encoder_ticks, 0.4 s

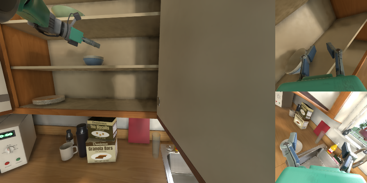R joints 135 35 18 130 110 -49 -25, 479 -124 328, 52 85 -7, 83 -47 31, 116. L joints 162 -6 -59 76 94 -71 83, 559 480 798, 95 -26 -18, -30 -89 -34, 34. Torso joints 478. Base. Camera 128 36 624, 91 39 -17, 39 -92 0
3586,2448,2254,3531,3296,1495,1762,116,3891,1979,1380,2910,3122,1236,2993,34,478,0,0,2048

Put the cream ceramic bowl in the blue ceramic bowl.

3583,2448,2254,3530,3296,1493,1761,116,3909,1978,1387,2926,3112,1203,2984,34,479,0,0,2048
